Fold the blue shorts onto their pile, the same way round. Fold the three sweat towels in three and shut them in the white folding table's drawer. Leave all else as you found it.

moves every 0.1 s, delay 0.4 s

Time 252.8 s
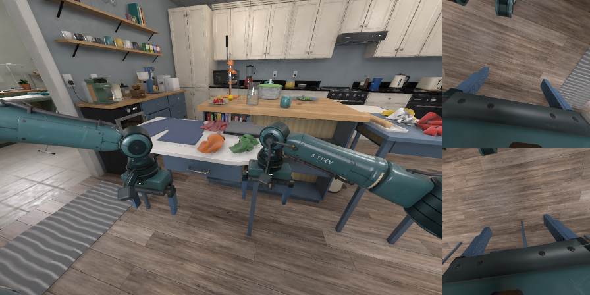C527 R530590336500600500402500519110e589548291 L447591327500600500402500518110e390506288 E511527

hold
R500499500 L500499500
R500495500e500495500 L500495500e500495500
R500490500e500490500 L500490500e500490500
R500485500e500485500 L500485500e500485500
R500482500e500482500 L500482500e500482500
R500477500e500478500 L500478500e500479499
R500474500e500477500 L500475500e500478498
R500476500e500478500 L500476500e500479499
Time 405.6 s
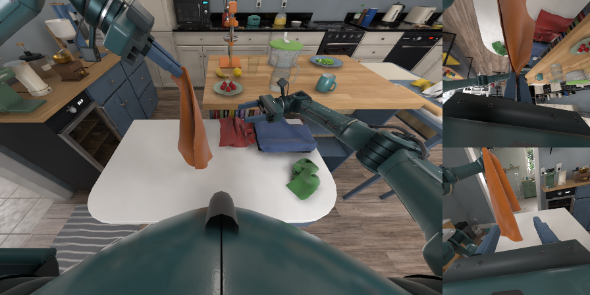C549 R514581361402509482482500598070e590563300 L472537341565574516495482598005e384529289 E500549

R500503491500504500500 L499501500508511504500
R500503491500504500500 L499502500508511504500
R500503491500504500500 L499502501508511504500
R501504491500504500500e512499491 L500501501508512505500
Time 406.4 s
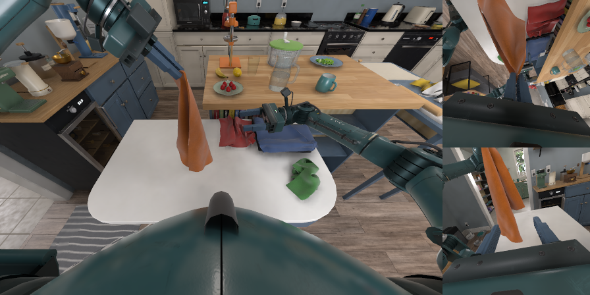C549 R514583354401509493493500600070e601566292 L472538341560578514527463589005e386529292 E500549

R500503491500504500500 L500502501508511504500e502496501
R500503491500504500500 L500502501508511505500
R500504491500504500500 L499500500508511505500
R500504491500504500500 L499501500507512504500
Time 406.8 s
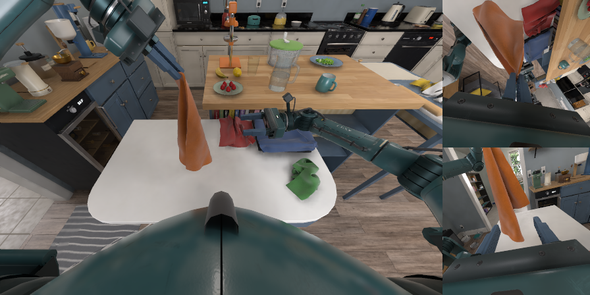C549 R514585350400508499499500600070e606566286 L472539341557581513546456577005e388529293 E500549

R500503491500504500500 L499501501507511504500
R500503492500504500500 L499502501508511504500
R500504492500504500500 L500501500508511505500
R500503491500504500500 L500501500508511505500
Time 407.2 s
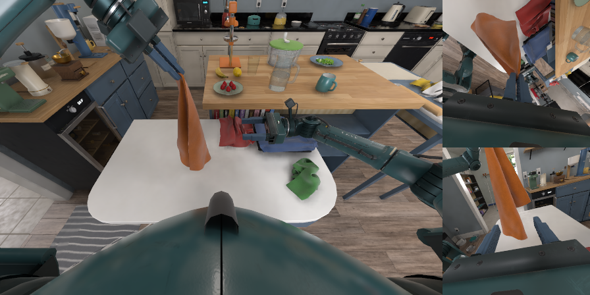C549 R514586346401509506506500600070e610567281 L472539341554583513561451563005e389527294 E500549

R500503491500504500500 L500501501508511504500
R501503491500504500500 L499501501508511504500
R500504491500504500500 L499502501508511504500
R500504491500504500500 L500501501508511504500
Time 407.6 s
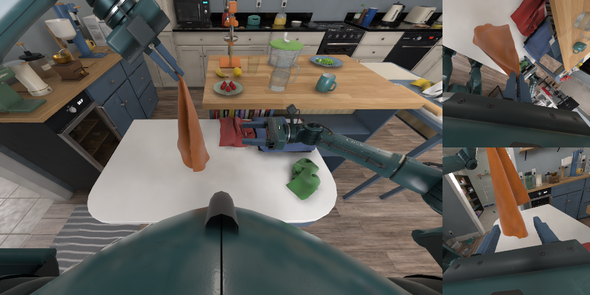C549 R514588343401509512512500599070e613567277 L471540341550585513573450546005e390527295 E500549

R500504491500504500500 L500501501508512505500
R500503491500504500500 L499501501507511505500
R501503491500504500500 L499501501508511504500
R501503491500504500500 L499501501508511504500
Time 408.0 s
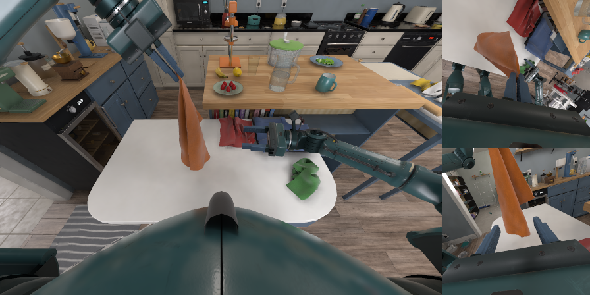C549 R514589339402509517517500598070e616568273 L471540342548587516582450528005e390528296 E500549

R500504491500504500500 L500501501508511504500e499497499
R500504491500504500500 L500501501507511505500
R500503492500504500500 L500501501507510504500
R500503494500503500500 L500501500506508503500
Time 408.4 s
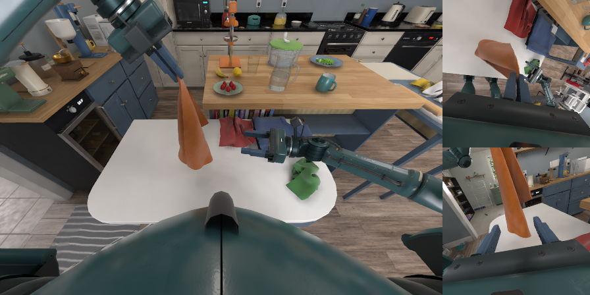C549 R514590335403509523523500597070e617568269 L471540342545588517588453511005e391528296 E500549

R500502496500502500500 L499501500504506502500
R500501497 L499500501503504502500
L500500501
R500500499
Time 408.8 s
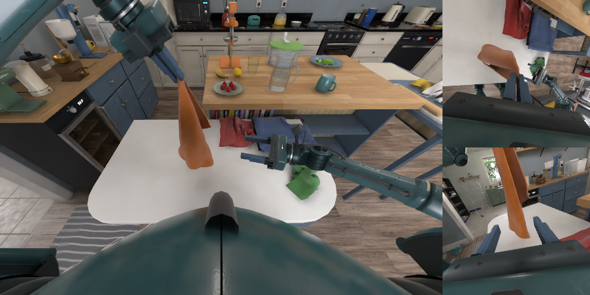C549 R514592332405509528528500596070e619569265 L471541343542588520591459492005e391527296 E500549

L500500500500501500500
hold
hold
hold
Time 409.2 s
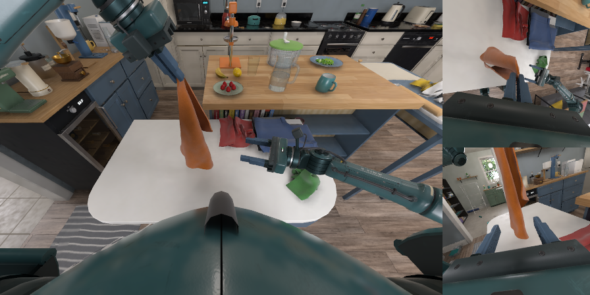C549 R514593330405509530530500595070e619569264 L471542343541589521591462484005e391527296 E500549

hold
hold
hold
hold
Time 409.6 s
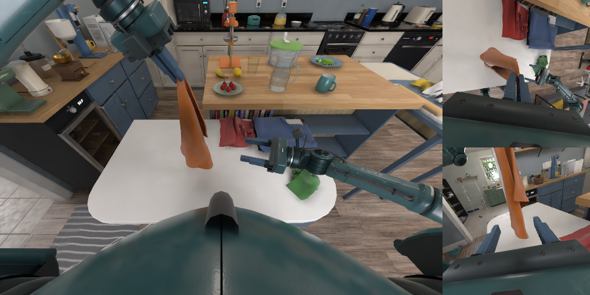C549 R514593330405509530530500595070e619569264 L471542343541589521591462483005e391527296 E500549

hold
hold
hold
hold
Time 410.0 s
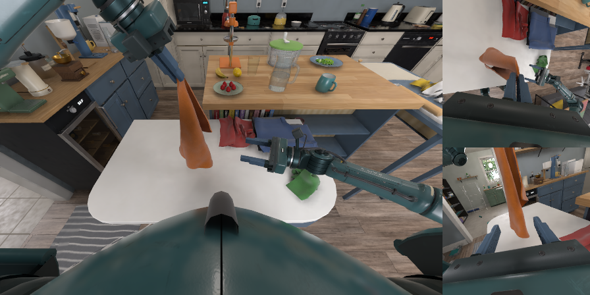C549 R514593330405509530530500595070e619569264 L471542343541589521591462483005e391527296 E500549

hold
hold
hold
hold
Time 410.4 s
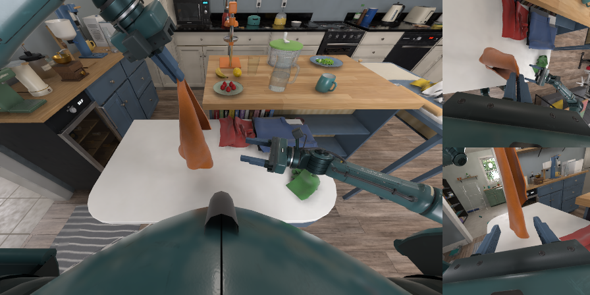C549 R514593330405509530530500595070e619569264 L471542343541589521591462483005e391527296 E500549

hold
hold
hold
hold
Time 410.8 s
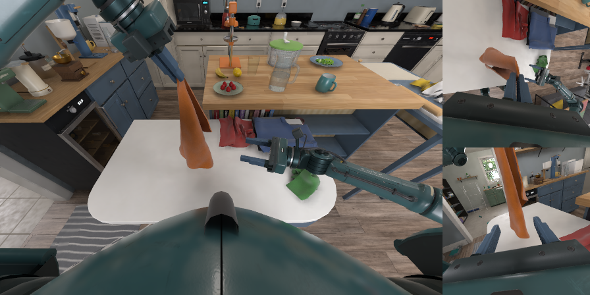C549 R514593330405509530530500595070e619569264 L471542343541589521591462483005e391527296 E500549

hold
hold
hold
hold
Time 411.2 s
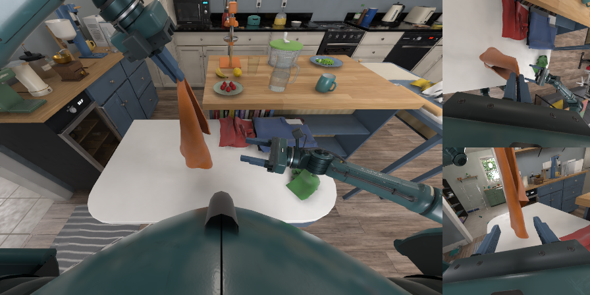C549 R514593330405509530530500595070e619569264 L471542343541589521591462483005e391527296 E500549

hold
hold
hold
hold
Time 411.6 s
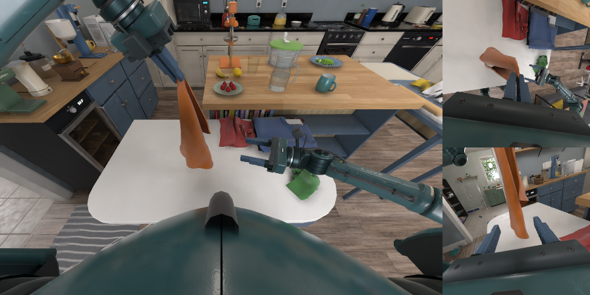C549 R514593330405509530530500595070e619569264 L471542343541589521591462483005e391527296 E500549

hold
hold
hold
hold
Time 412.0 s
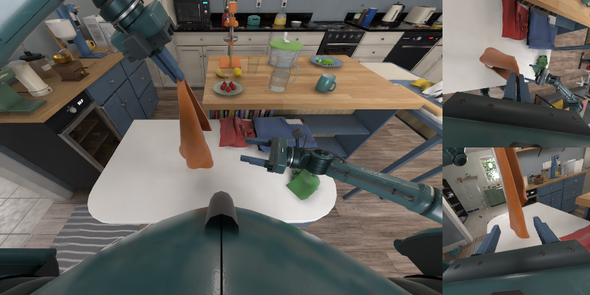C549 R514593330405509530530500595070e619569264 L471542343541589521591462483005e391527296 E500549

hold
hold
hold
hold
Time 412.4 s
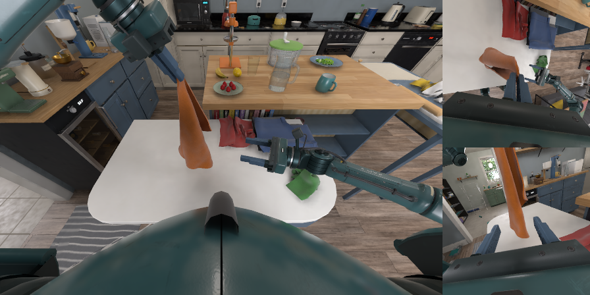C549 R514593330405509530530500595070e619569264 L471542343541589521591462483005e391527296 E500549

hold
hold
hold
R500500500500501500468
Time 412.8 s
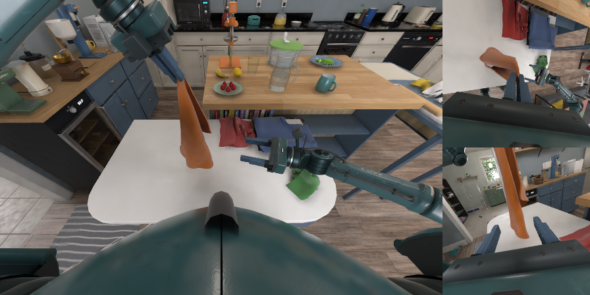C549 R514593330405509530530500595070e619569264 L471542343541589521591462483005e391527296 E500549

R499500500500503500500
R497499499500505500500
R495498498500508500500
R493497498500510500500
R492497498500511500500
R491496498500512501500
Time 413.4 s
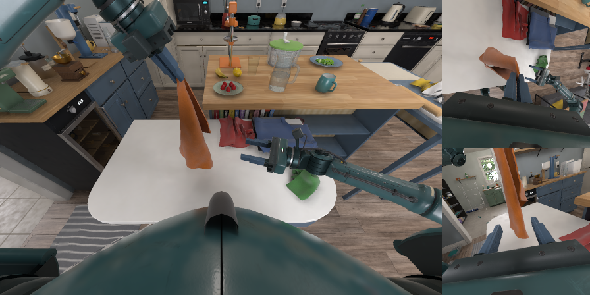C549 R514593330406509533533500595052e619570263 L471542343541589521591462483005e391527296 E500549

R491496498500513501500
R491496498500514500500
R492497498500514500500
R491497498500513500500
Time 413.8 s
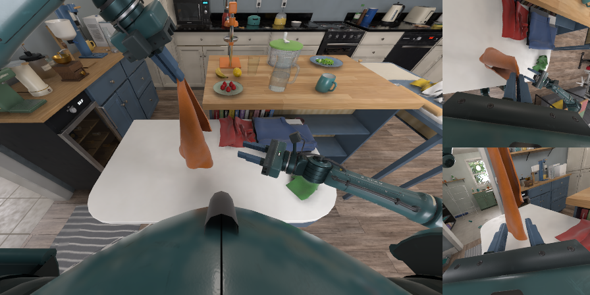C549 R512592330411509544544500590038e619572260 L471542343541589521591462483005e391527296 E500549

R490497499500513500500e482526493
R489497499500513500500e478528494
R489497500500513500500e475529495
R488497501500513500500e471528496
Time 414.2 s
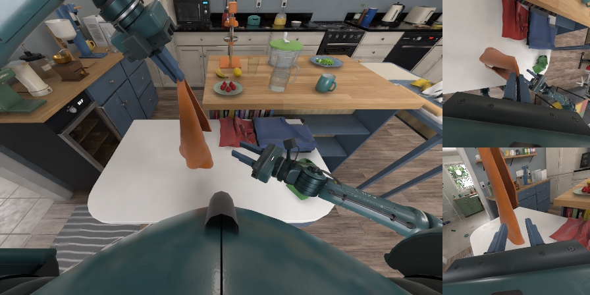C549 R508590329421509560561500580038e615581256 L471542343541589521591462483005e391527296 E500549

R487498502500513500500e467528496
R487499503500512500500
R488499503500511500500
R490498502500510500500
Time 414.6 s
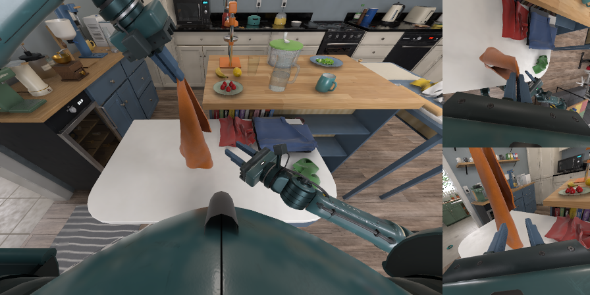C549 R503588328435509576576500565038e603595253 L471541343541589521591462483005e391527296 E500549

R492499501500507500500
R495499500500505500500
hold
R499500500
